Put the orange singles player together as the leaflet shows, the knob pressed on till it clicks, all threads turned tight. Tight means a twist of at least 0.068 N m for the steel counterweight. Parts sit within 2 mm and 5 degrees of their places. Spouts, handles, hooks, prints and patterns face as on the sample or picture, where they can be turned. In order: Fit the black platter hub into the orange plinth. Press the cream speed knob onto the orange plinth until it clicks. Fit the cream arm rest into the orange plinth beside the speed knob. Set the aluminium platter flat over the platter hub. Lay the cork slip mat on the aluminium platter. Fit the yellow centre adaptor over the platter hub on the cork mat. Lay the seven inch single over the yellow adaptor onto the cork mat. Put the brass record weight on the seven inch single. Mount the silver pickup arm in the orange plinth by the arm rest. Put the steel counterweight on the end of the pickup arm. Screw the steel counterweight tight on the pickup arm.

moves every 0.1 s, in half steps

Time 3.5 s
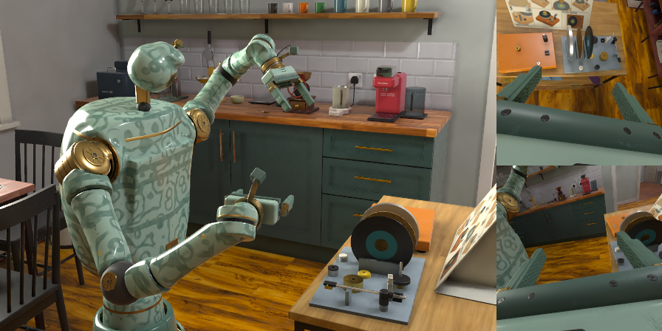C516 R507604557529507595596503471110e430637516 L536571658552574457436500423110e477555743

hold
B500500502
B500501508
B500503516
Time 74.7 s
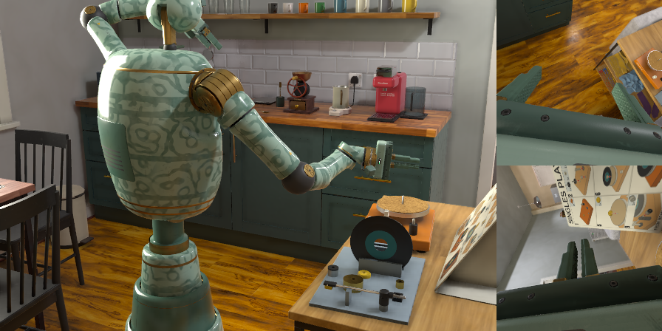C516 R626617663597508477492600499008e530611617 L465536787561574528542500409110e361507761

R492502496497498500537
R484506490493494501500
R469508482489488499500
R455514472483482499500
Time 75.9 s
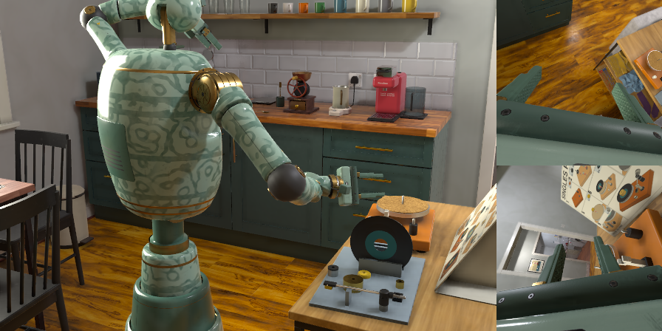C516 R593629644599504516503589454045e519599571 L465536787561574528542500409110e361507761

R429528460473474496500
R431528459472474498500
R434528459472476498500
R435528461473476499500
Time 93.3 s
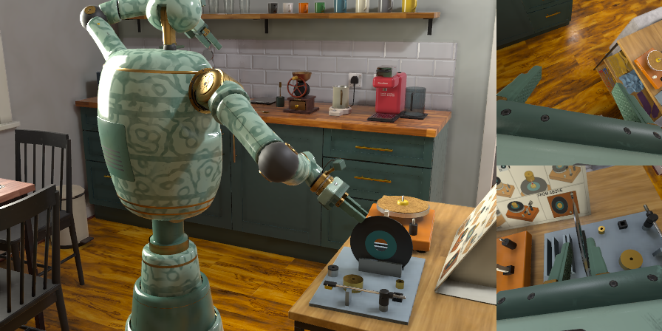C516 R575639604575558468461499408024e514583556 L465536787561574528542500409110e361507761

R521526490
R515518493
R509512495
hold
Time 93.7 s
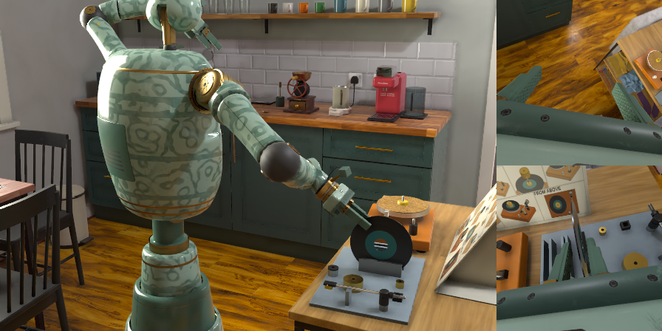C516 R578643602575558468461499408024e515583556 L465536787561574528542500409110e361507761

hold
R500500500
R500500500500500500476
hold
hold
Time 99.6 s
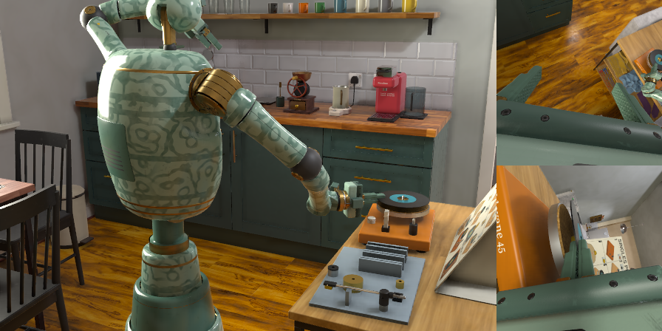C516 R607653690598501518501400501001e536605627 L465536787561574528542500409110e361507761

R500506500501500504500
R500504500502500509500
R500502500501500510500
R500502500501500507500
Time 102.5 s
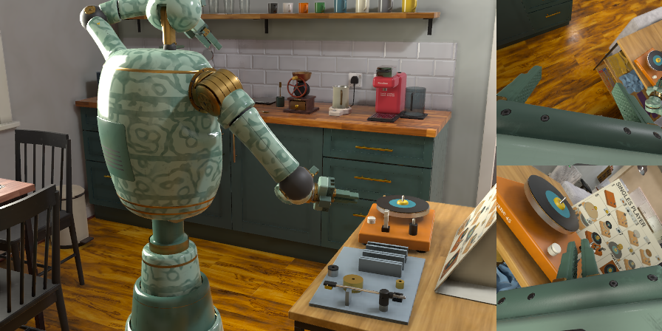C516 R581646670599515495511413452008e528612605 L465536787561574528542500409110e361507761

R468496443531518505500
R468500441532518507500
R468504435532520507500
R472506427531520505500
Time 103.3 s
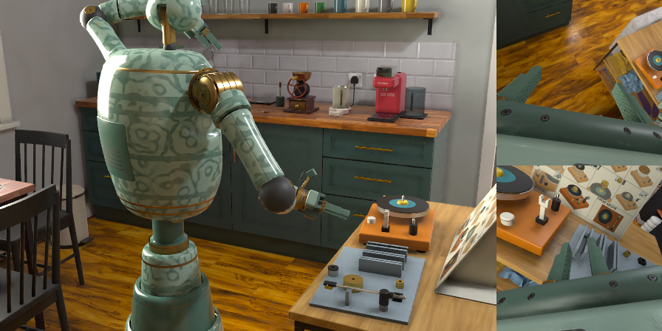C516 R568650636592532478499447415041e514611581 L465536787561574528542500409110e361507761

R480518399531520508537
R481520398529518507500
R483520396531518505500
R483522396532520507500
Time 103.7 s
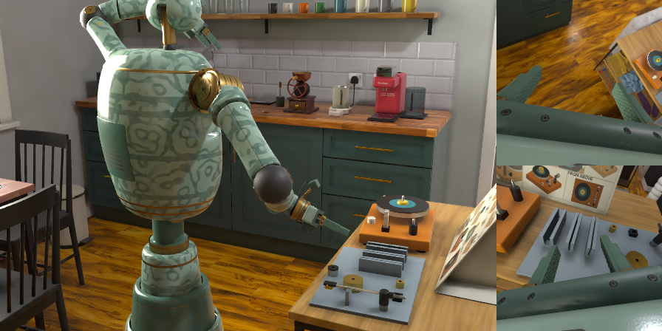C516 R564654613587542475488468406063e511599565 L465536787561574528542500409110e361507761

R484524395531520508500
R487526395531520508500
R488528397531520508500
R490528408528518508500
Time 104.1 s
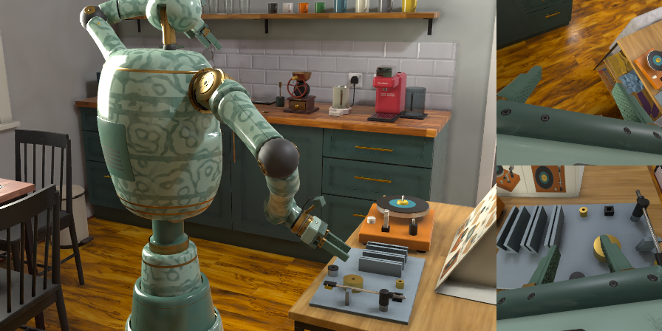C516 R561660591581553474476490404063e514581555 L465536787561574528542500409110e361507761

R494526421524516506500
R496520443517512504500
R497512466510508502500
R497504484
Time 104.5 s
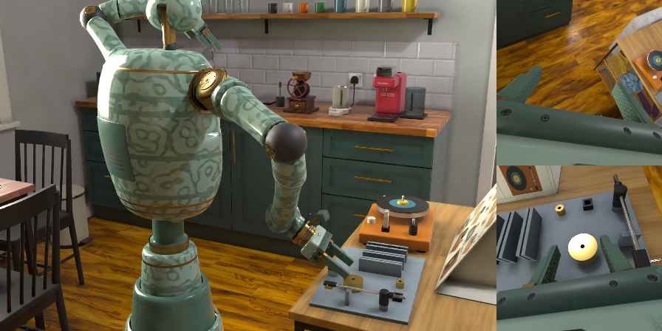C516 R560664580577558475469500405063e518571554 L465536787561574528542500409110e361507761

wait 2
R500500500500500500500
hold
R502500499
R506506498
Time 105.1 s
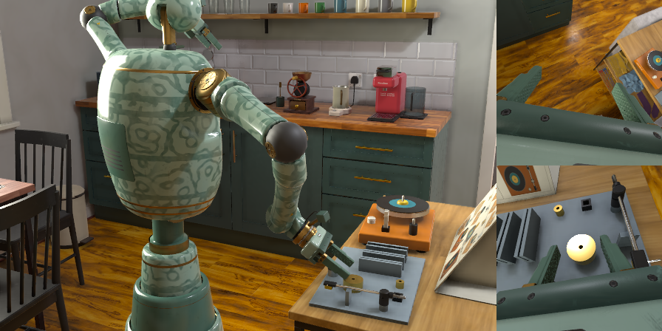C516 R561664579577558474469500405063e518571554 L465536787561574528542500409110e361507761

R512514495
R516524494
R520530493
R516530494
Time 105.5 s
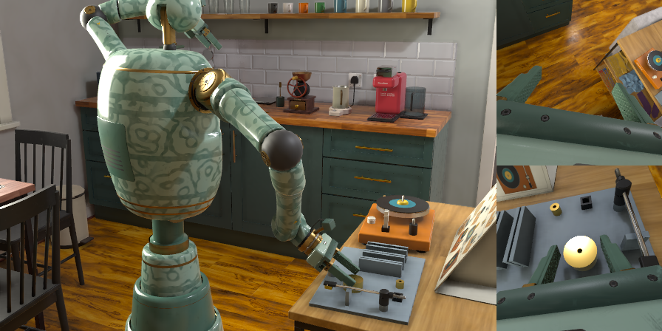C516 R565670578577558474469500405063e516576554 L465536787561574528542500409110e361507761

R509526498
R504518499
R502512499
R502504499500502500500
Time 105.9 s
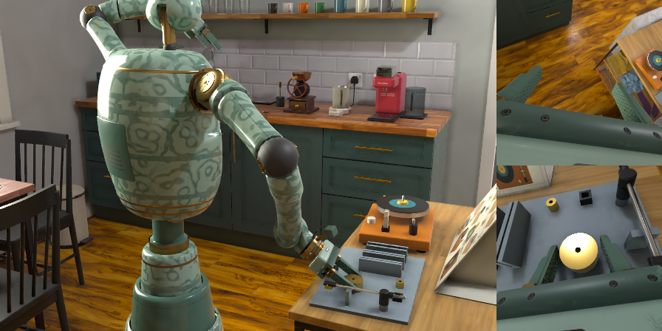C516 R565674578577558474468500405063e513580554 L465536787561574528542500409110e361507761

hold
hold
R497500500500500500460
R499500498500500500460
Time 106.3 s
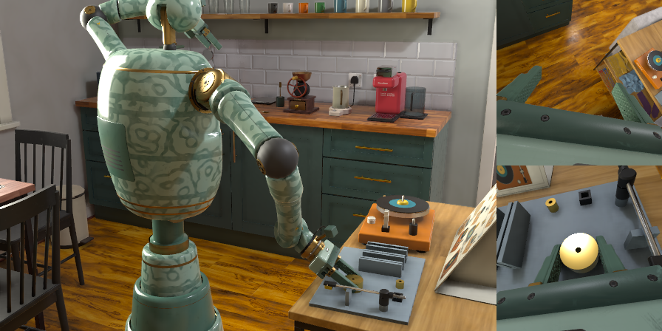C516 R565674578577558474468500405051e513580554 L465536787561574528542500409110e361507761

R499500498500500500460
R500500500500500500490
R500500500500500500490
R500500500500500500490
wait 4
R500494500
R501486502
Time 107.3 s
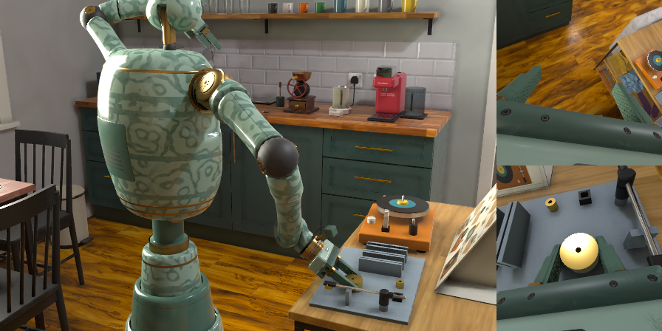C516 R565673578577558474468500405052e513580554 L465536787561574528542500409110e361507761

R508470512500496500500
R515458527500494500500
R525446545500492500500
R535438562499488498500
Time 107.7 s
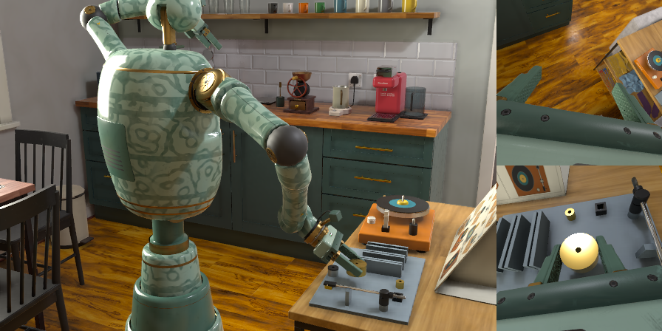C516 R570663585578559478473500404052e519573555 L465536787561574528542500409110e361507761

R542440577499482498500
R546444585500480500500
R549448592500478500500
R549454592502476499500
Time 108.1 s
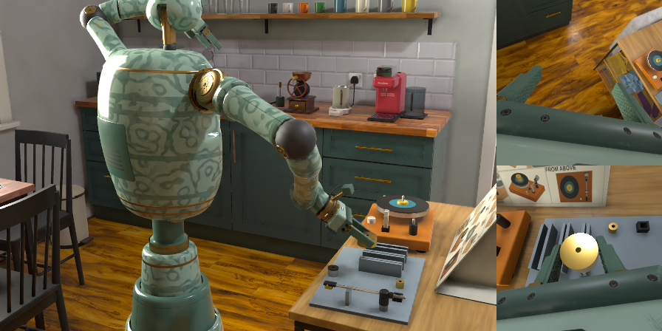C516 R580652604580559490488499401052e523570557 L465536787561574528542500409110e361507761

R549458595502474499500
R550462596500472500500
R552468598500472500500
R551470601502472499500
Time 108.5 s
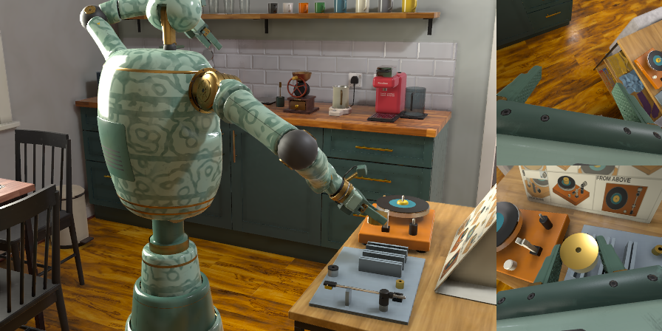C516 R592645626581559506508499400052e525577561 L465536787561574528542500409110e361507761

R551474601502472499500
R550480599502474499500
R550486599502476499500
R552490598502480499500
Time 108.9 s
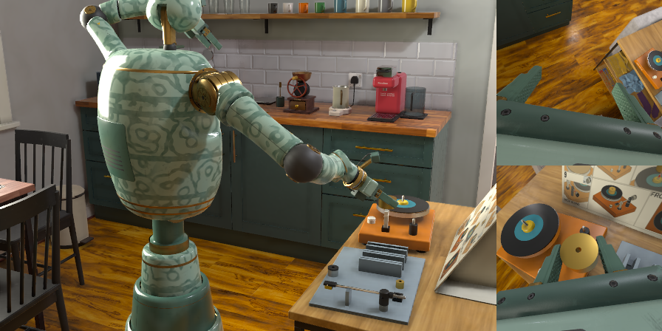C516 R603641648578558522527499404052e529588571 L465536787561574528542500409110e361507761

R552498598500484500500
R552504598500486500500
R547508589502490499500
R538510575503494500500
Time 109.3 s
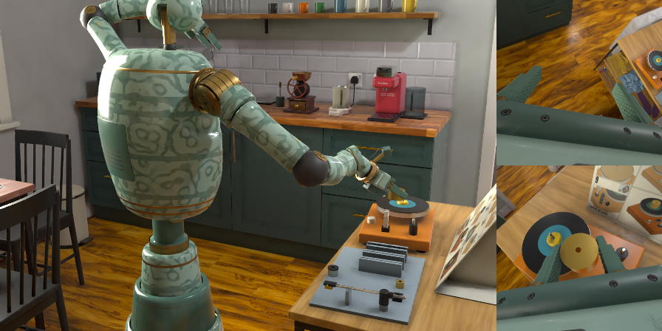C516 R615643668576558529536499407052e535597589 L465536787561574528542500409110e361507761

R526510552
R516506531500498500500
R504502515
R500500503
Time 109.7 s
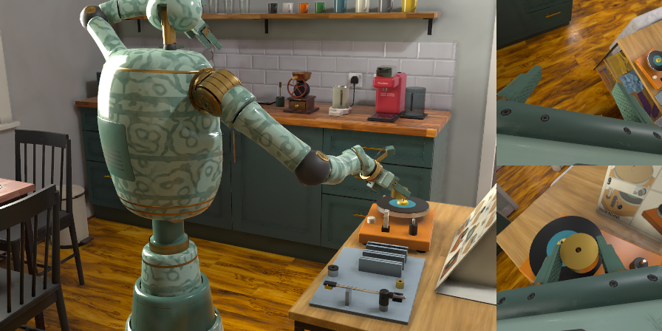C516 R618644674575559530537500407052e538599597 L465536787561574528542500409110e361507761

hold
hold
R503500510
R510500521
R518502537
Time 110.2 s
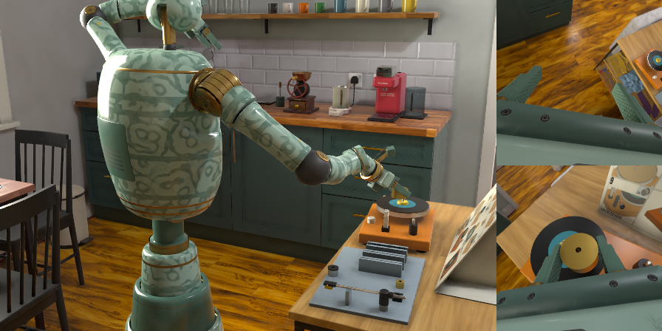C516 R619644676575559530537500407052e538600600 L465536787561574528542500409110e361507761

R526502549
R523504546
R518504537
R510504521
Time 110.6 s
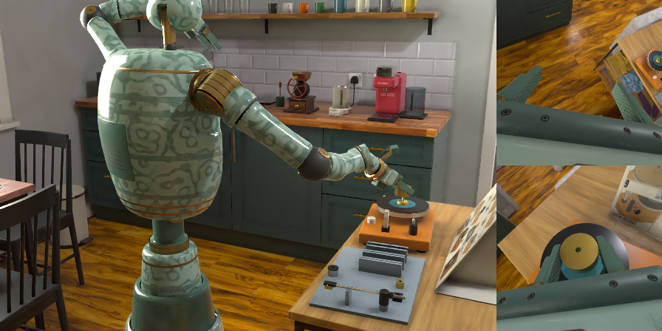C516 R624646686575559530537500407052e540600612 L465536788561574528542500409110e361507761

R502504506
R500500500
hold
hold
hold
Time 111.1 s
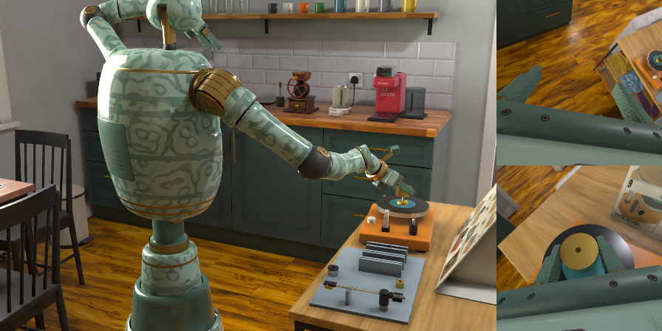C516 R625647687575559530537500407052e540600614 L465536787561574528542500409110e361507761

R497498500
R497498500500502500500
R498500501
R498504501
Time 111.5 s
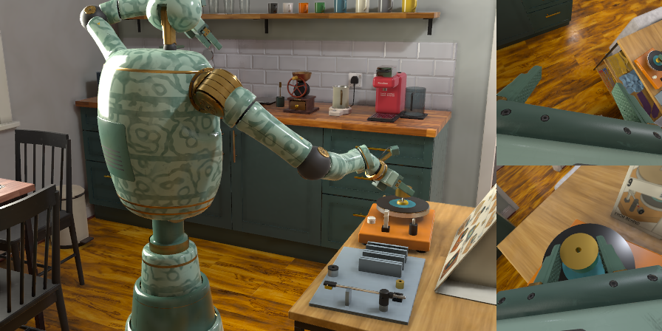C516 R625647687575559529536500407052e540601614 L465536787561574528542500409110e361507761

R497506500
R497508500
R499508498
R499508498
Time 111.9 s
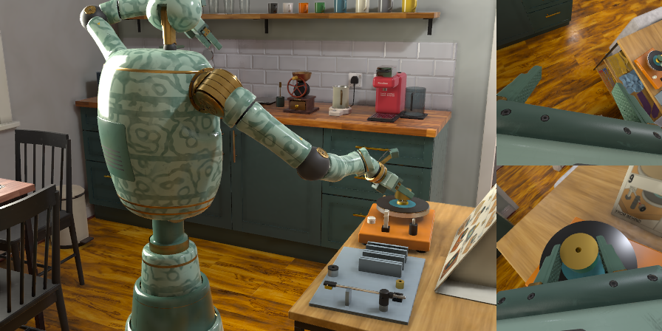C516 R624650687575559529536500407052e540601615 L465536787561574528542500409110e361507761

R499508498
R500508500
R500508500
R497508500
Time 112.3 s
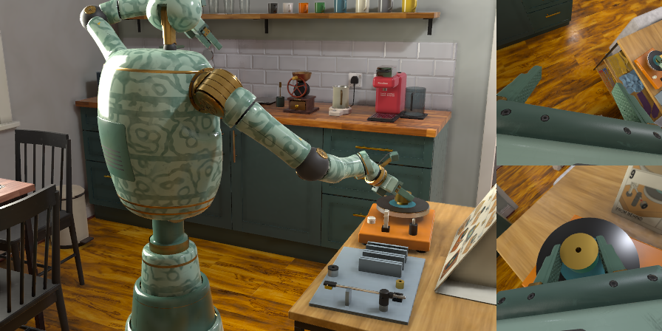C516 R625652687575559529536500407052e539602616 L465536787561574528542500409110e361507761

R497508500
R497508500
R498508501
R500508500
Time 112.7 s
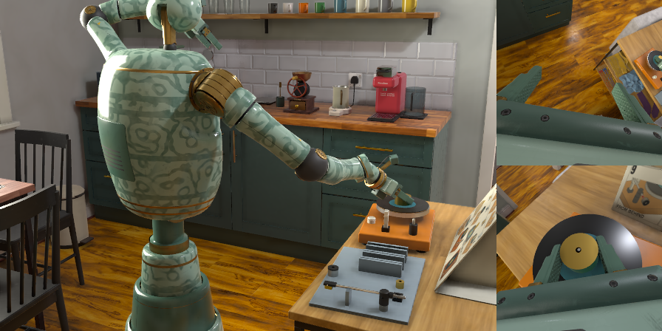C516 R625654687576558529536500407052e539602617 L465536787561574528542500409110e361507761

R499506498
hold
hold
R500498500500500500500
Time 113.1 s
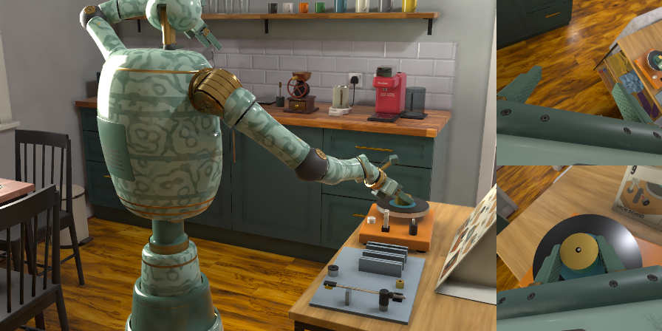C516 R625654687576558529536500407052e539603617 L465536787561574528542500409110e361507761

R499500498
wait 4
R499498498
hold
R500498500
hold
hold
R499498498
hold
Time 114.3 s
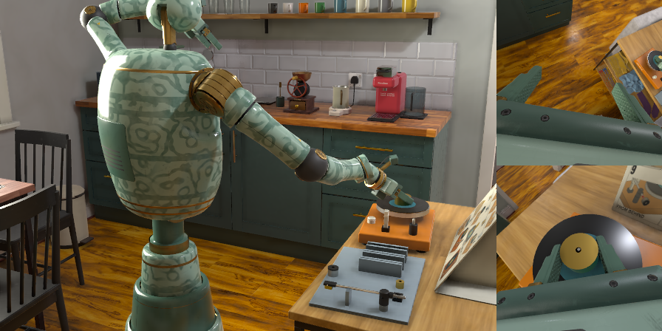C516 R624654687576558529536500407052e539603617 L465536787561574528542500409110e361507761

hold
hold
R500498500500500500512
hold
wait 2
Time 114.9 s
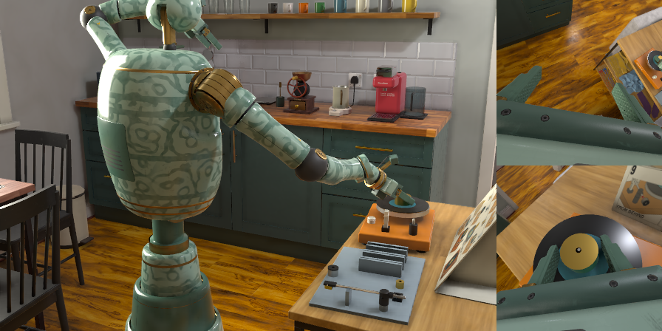C516 R624654687576558529536500407064e539603617 L465536787561574528542500409110e361507761

R497498500
R494492500498500501500
R489480493
R484464487
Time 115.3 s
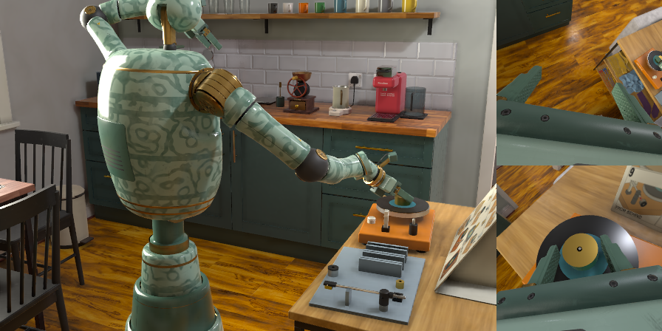C516 R623651686576559529536499407064e539602615 L465536788561574528542500409110e361507761

R478454471
R471448454
R466448435
R463452416500502500500
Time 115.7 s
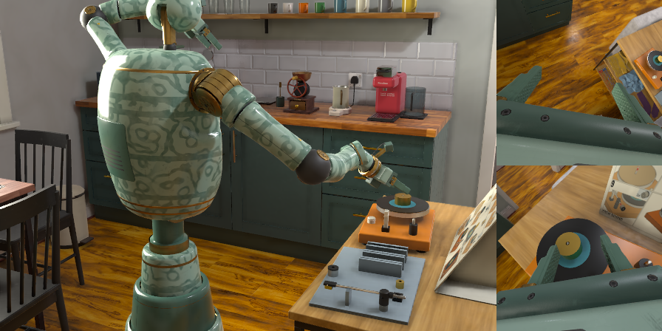C516 R616640675576559529536500407064e538599600 L465536787561574528542500409110e361507761

R464460405500504500500
R464470399500508503500
R465480394500510503500
R468488391500512503500
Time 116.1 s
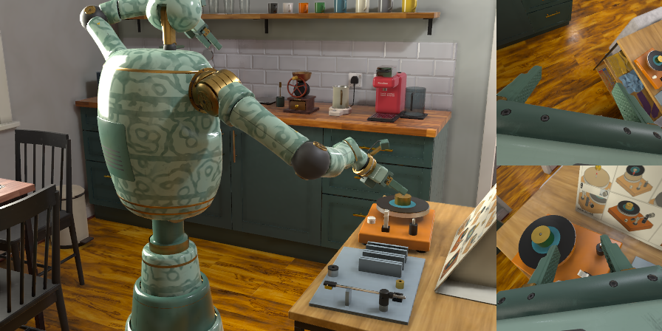C516 R609634652577559524530500405064e534589578 L465536787561574528542500409110e361507761

R467494394500516503500
R466500392500518503500
R466506389498518504500
R465510391500520506500
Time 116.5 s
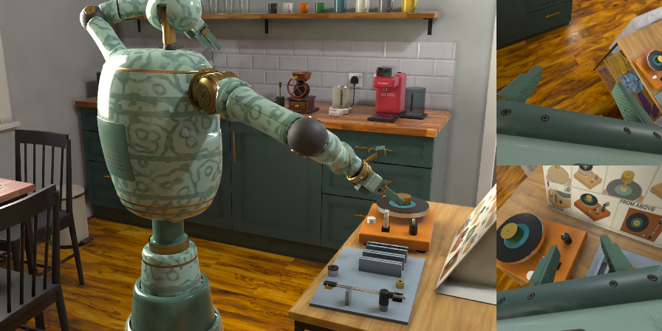C516 R601634628578561514517500402064e531570563 L465536787561574528542500409110e361507761

R462512391500522506500
R462514391500522506500
R461518389500524506470
R458520389500526506500
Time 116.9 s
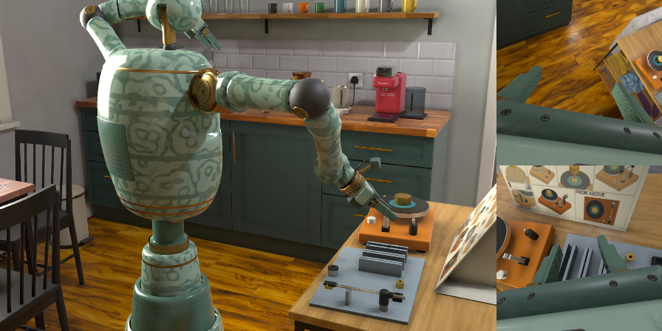C516 R592638605577564501501501400040e531548561 L465536787561574528542500409110e361507761

R455522389500526506500
R454524390498526504500
R455526391498526504500
R456532393500526506500
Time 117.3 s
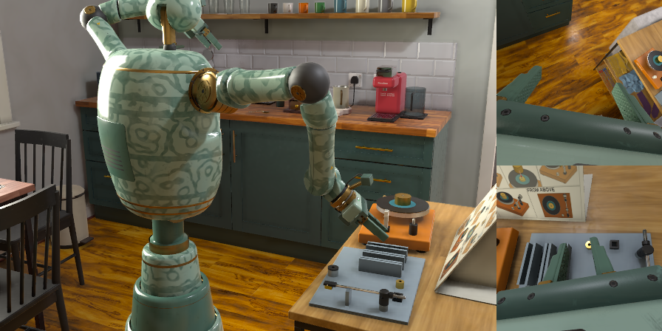C516 R582643582573567487482501402034e531539562 L465536787561574528542500409110e361507761

R459538396501524504500
R462542396500524503500
R469544405498520504500
R478544419498516504500
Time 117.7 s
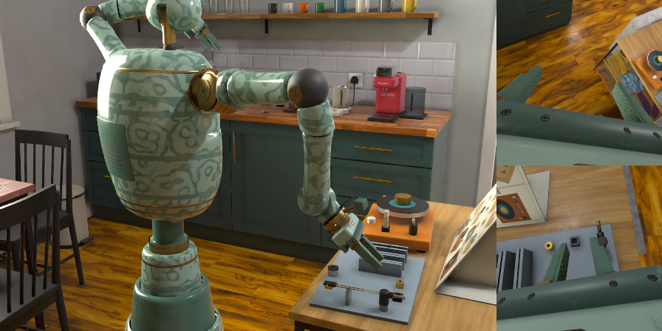C516 R575653561568569476467500406034e530542561 L465536787561574528542500409110e361507761

R485536436500512503500
R491526458500510503500
R496514477
hold
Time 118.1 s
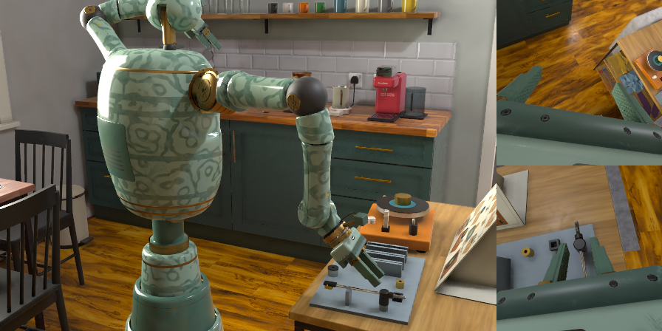C516 R573658552566570472462499408034e530547560 L465536787561574528542500409110e361507761

hold
hold
hold
R507506499
R513516497
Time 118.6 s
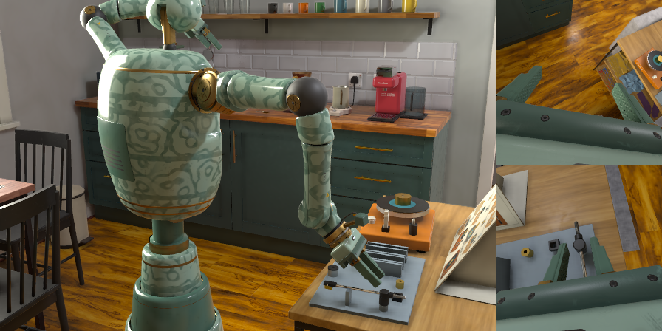C516 R574658552566570472462499408034e530548560 L465536787561574528542500409110e361507761

R519526494502500499500
R520532493
R517532496
R510528497
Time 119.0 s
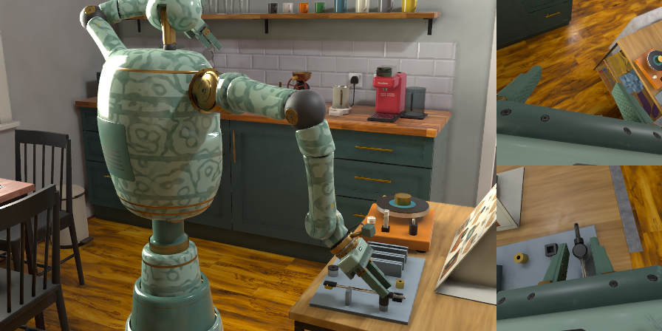C516 R578665551566570472462500408034e529555559 L465536787561574528542500409110e361507761

R504520499
R502512499
hold
hold
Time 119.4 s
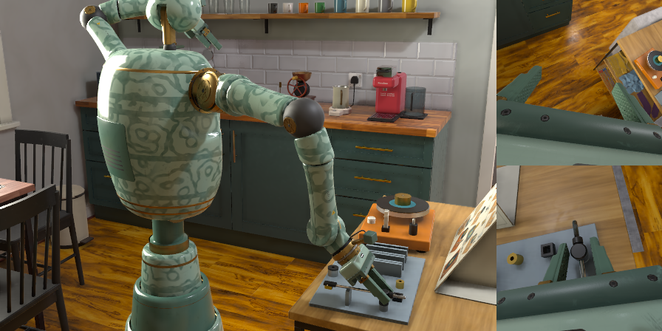C516 R579668551566570473462500408034e528559558 L465536787561574528542500409110e361507761

R500500500500500500466
hold
hold
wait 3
R500494500
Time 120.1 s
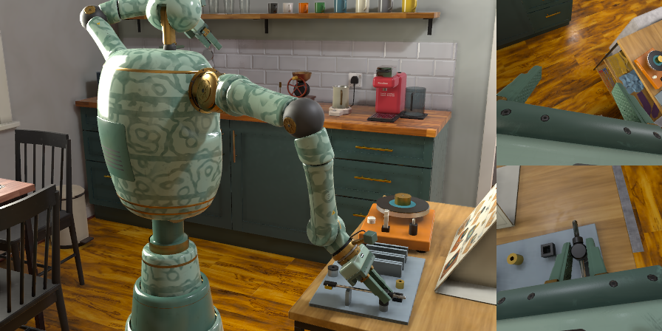C516 R579668551566570472462500408022e528559558 L465536787561574528542500409110e361507761

R500488500
R500476500
R500466503
R504452507
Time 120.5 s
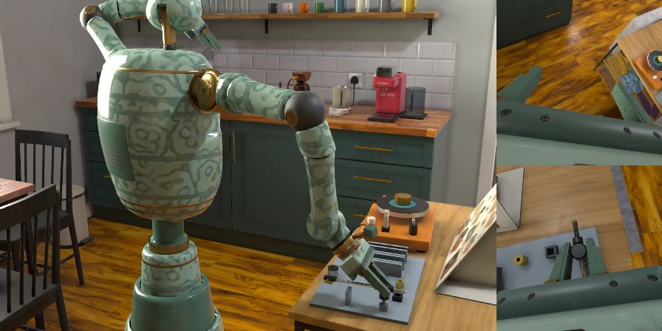C516 R579664551566570473462500408022e529554559 L465536787561574528542500409110e361507761

R509442513
R516432525
R524424540
R531424552e512436527
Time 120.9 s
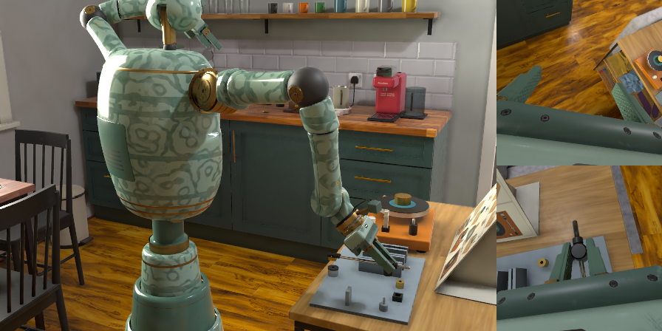C516 R582649557566570472462500408022e531540562 L465536787561574528542500409110e361507761

R539426561e511440528
R543436569
R548444575
R549456579499498498500
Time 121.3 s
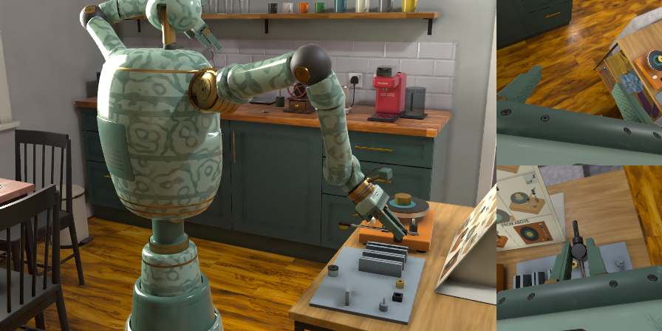C516 R592635571566570472461500408022e533529568 L465536787561574528542500409110e361507761

R552466582499498496500
R553480587497498490500
R550492586494498484500
R537498565497498484500
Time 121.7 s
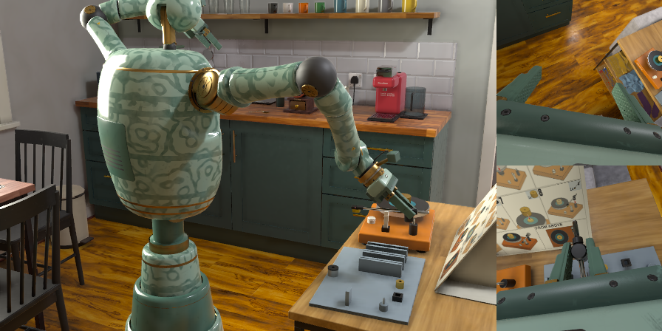C516 R603630590571564470462499407022e536540567 L465536788561574528542500409110e361507761

R524498532498500486500e464634455
R519502528497500487500e452656462
R517506538497498487500e468636493
R519512550495498488500
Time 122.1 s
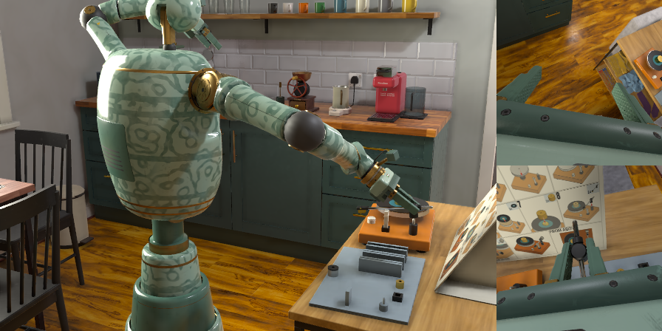C516 R608630598576557469462500407022e528569561 L465536787561574528542500409110e361507761

R522526566495498491500
R522540584499496496500
R517550591504496507500
R511552587509496516500
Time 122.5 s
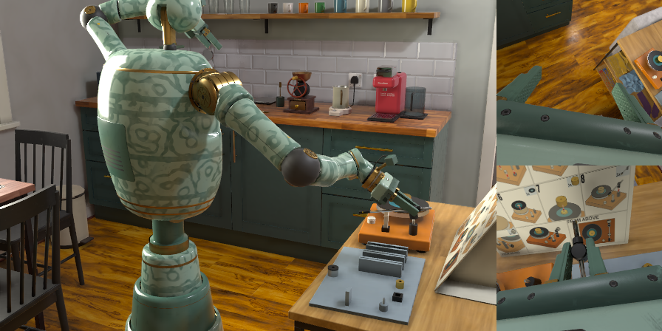C516 R612639615577556470464499407022e528593574 L465536787561574528542500409110e361507760

R508550580510498521500
R505540564510498521500
R504528544507498515500
R504514526505498509500
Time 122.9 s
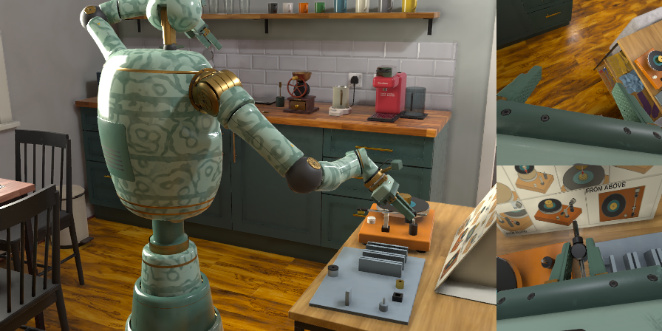C516 R614647629569568475466500406022e531601587 L465536788561574528542500409110e361507760

R502506512
R498502501501500502500
R499498498
hold
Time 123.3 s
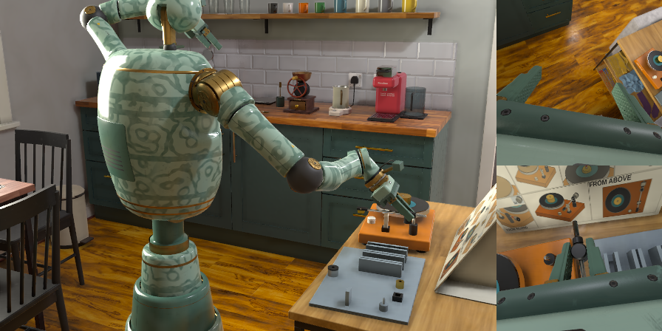C516 R614648631567570476466500406022e532601588 L465536787561574528542500409110e361507761

R503498503
R508500512
R515502527
R526502546
